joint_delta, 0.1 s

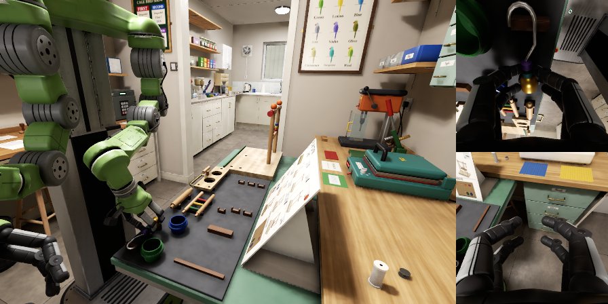R joints 54 -21 48 90 90 -114 68, 471 -402 186, 77 28 -57, 34 -94 0, 30, tips 18 -23 147, 18 23 146, -18 22 146, -18 -22 147. L joints -58 -7 74 22 37 -133 112, 328 -101 40, 3 34 -94, -99 -10 -7, 9, tips 19 4 145, 18 -21 145, -18 -26 147, -18 25 146. Torso joints 676. Base. Camera 775 -465 462, -42 85 -33, 89 45 3

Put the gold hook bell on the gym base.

R500500500500500500500501t500500500i500500500m500500500r500500500 L500500499500499500499491t499486493i500517494m500501500r500500500 B500500500
